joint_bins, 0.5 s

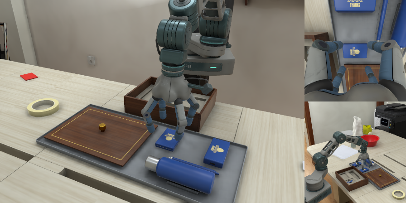R joints -27 47 43 79 0 58 46, 648 -77 67, 0 0 -100, 42 -91 0, 96, tips 0 -57 157, 57 0 157, 0 57 158, -57 0 158. Torso joints 533. Base. Camera 1268 -64 465, -88 -9 -46, -11 99 1

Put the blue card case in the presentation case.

130 126 133 126 128 127 129 152 128 128 128 128 128 128 128 128 128 128 128 128 128 128 128 128
